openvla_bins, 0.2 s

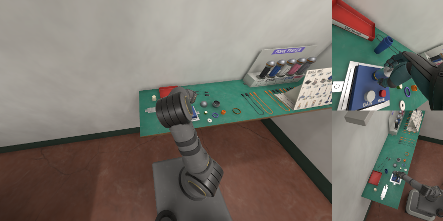R 160 -38 807, 0 63 77, 44 -70 57, 35, tips 13 15 104, 20 63 105, 6 63 106. Base. Camera 1469, 0 -63 -78

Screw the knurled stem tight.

128 128 128 129 107 101 109 128 128 128 128 128 128 128 128 128 128 128 128
